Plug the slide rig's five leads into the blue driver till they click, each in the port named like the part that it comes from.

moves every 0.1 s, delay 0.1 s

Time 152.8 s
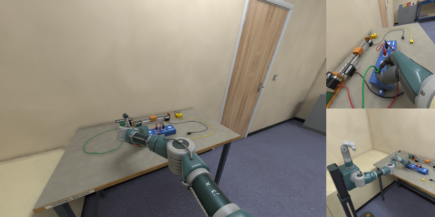C523 R463614412477564573594495533004t515534624i516560625m507545563r490542556l478542551e516577320 E483523

R499511499501500496500
R498512498501500495500
R498514498501500495500
R497517498500500496500e488505496
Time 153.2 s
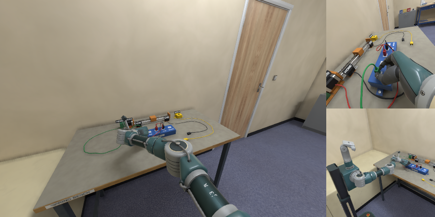C523 R463616413481563575594489533003t518535624i516561625m507545563r490543556l478542551e514578320 E483523

R497518498500500497500t501532485
R497517499499500497500
hold
R498513499
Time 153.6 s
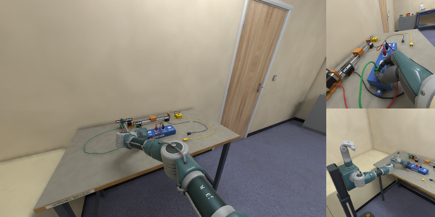C523 R463618413484562576593484533002t521537623i516562626m507545563r490543556l478542551e511579320 E483523

hold
hold
R499503500
R499495500
R499494500
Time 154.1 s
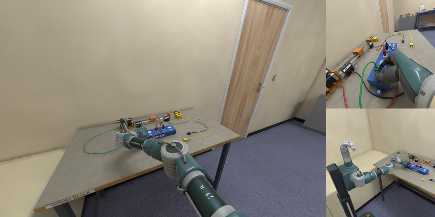C523 R463617412484564575593484533002t519537623i515562626m507545563r490543556l478542551e512578319 E483523

Rt500523490i505473488
Rt501508497i502490497
Rt501500500i500501500
Rt501499500i500501500
Rt501499500i500501500
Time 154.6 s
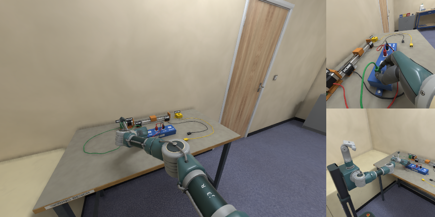C523 R463617412484564575593485533005t518535623i515565626m507545563r490543556l478542551e513577318 E483523

Rt501498500i500501500
Rt500494500i500503499m500500502r500499501l500499501
Rt498493500r500500503l501498504
Rt497495501i500501500m500498507r500499504l500499503
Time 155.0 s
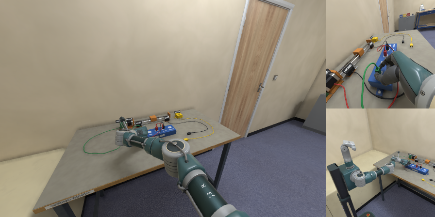C523 R463616412484564575593485533010t519531623i515567625m507545564r490542557l478542551e513577319 E483523

Rt497497501m499498508r500497505l501498505
R500499498t498497501i500500501m499500507r500497504l500500503
R500497496i500500499r500498504l500500503
R501494494i500500499m500500502r500500502l500500502
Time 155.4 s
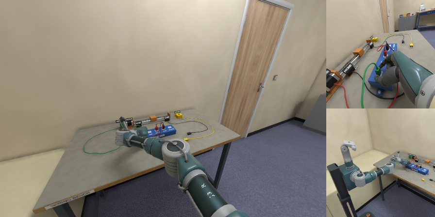C523 R463616412484564575593485533015t516526625i515569626m506543572r490540562l478540557e513577319 E483523

R502489490m500500502r500500502
R503484486
R504477482500498500500r500501502l501500501
R507473478500496500500
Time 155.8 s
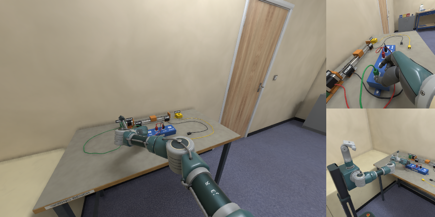C523 R464612408483564575593485533016t516525625i515568625m506543574r490539565l478540558e517575320 E483523

R509470475499492499500e537480507
R511468474498487499500l500499501e543478507
R512467473498482499500e551478503
R513468472497478498500
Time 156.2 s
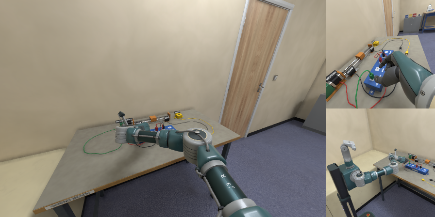C523 R468598397473565571587485547016t516525625i515569625m506543574r490540566l479539560e539564324 E483523

R511471475497478498500
R509477480497480499500
R505485486498485499500
R503489491499491500500
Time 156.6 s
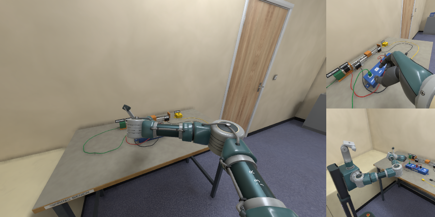C523 R471587388456568559571486569016t516525625i515569625m506543574r490540566l479539560e554559322 E483523

R501495495499495500500
hold
hold
hold
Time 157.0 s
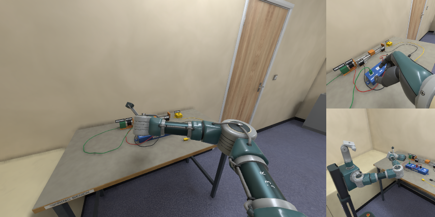C523 R472585386451569553564486576016t516525625i515569625m506543574r490540566l479539560e559559321 E483523

B502497500
B508489500
B516478500
B524467500
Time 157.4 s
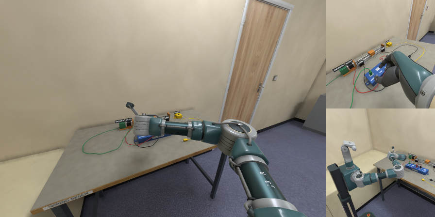C523 R472584387452569554564486576016t516525625i515569625m506543574r490540566l479539560e560559322 E483523

B529458501
B532453501
B533452501
B532455500
